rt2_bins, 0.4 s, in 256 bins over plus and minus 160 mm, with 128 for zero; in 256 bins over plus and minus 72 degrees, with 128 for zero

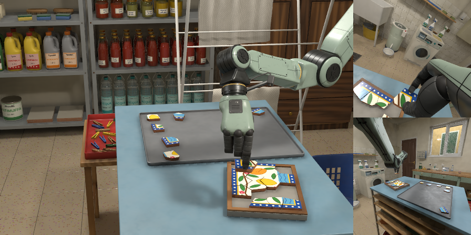R 359 620 158, -9 -3 -100, -31 95 0, 15, tips 20 31 149, 22 76 151, 8 54 76, -13 52 68. Base. Camera 53 1732 758, 38 -84 -39, -91 -41 1

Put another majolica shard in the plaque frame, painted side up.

0 128 128 100 128 128 128 255 128 128 128 128 128 128 128 128 128 128 128 128 128 128 128
